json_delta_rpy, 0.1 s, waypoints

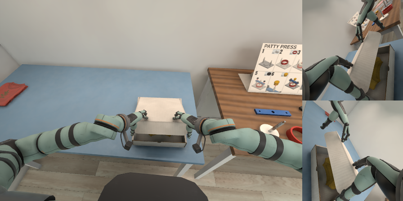R 361 -102 196, 14 10 -99, 78 60 17, 81, tips 13 -10 103, 18 89 104, 3 89 105. L 353 82 197, 15 -9 -98, -83 53 -17, 81, tips 13 11 103, 17 -86 105, 3 -89 105. Base. Head 5 50. Camera 76 6 716, 63 6 -78, 9 -100 0

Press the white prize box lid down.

{"right": {"position": {"x": 0.1, "y": 0.0, "z": -0.4}, "rotation": {"roll": 0.1, "pitch": 0.1, "yaw": -0.1}, "thumb": {"thumb_x": 0.0, "thumb_y": -0.1, "thumb_z": 0.3}, "index": {"index_x": 0.0, "index_y": -0.8, "index_z": 0.0}, "middle": {"middle_x": 0.0, "middle_y": 0.4, "middle_z": 0.0}}, "left": {"position": {"x": 1.1, "y": 0.1, "z": -1.8}, "rotation": {"roll": -0.1, "pitch": 0.1, "yaw": 0.1}, "thumb": {"thumb_x": 0.0, "thumb_y": 0.1, "thumb_z": 0.2}, "index": {"index_x": 0.9, "index_y": -5.3, "index_z": -2.1}, "middle": {"middle_x": 0.0, "middle_y": 0.2, "middle_z": 0.0}}, "base": {"forward": 0.0, "left": 0.2, "turn_left": 0.0}, "head": {"pan": 0.2, "tilt": 0.0}}
